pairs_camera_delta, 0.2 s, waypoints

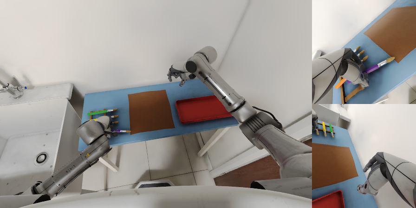R 108 -122 807, 0 56 83, -81 -49 33, 29, tips 13 19 134, 16 82 135, 7 47 80, -11 43 71. L -245 146 790, 1 62 79, 8 78 -62, 0, tips 18 -39 122, 19 -62 123, 7 -47 76, -11 -44 67. Base. Head -3 56. Camera 755, 0 -56 -83

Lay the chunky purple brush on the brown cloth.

R: position x=+0 y=+0 z=+0 grip=+1 thumb thumb_x=+0 thumb_y=+0 thumb_z=+0 index index_x=+0 index_y=+0 index_z=+0 middle middle_x=+0 middle_y=+0 middle_z=+0 ring ring_x=+0 ring_y=+0 ring_z=+0 | L: position x=+7 y=-16 z=-16 rotation rx=-0.1 ry=+0.4 rz=-0.3 thumb thumb_x=+1 thumb_y=-8 thumb_z=-2 index index_x=+1 index_y=+6 index_z=-2 middle middle_x=+0 middle_y=+0 middle_z=-2 ring ring_x=+0 ring_y=+0 ring_z=-3 | head pan=+0.1 tilt=-0.1
